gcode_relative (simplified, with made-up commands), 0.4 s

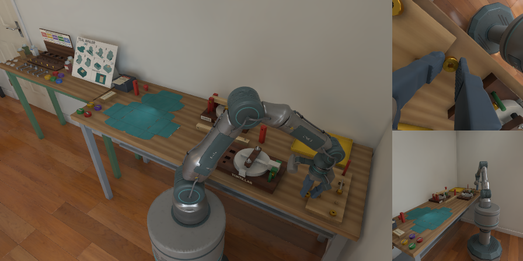R 336 -369 62, -8 14 -99, -50 85 16, 24. Base. Camera -508 -497 987, 60 50 -62, 63 -78 -2

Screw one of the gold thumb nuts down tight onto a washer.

G91 G1 X22.9 Y78.4 Z35.5 A-0.1 B0.0 C22.3 S0.2
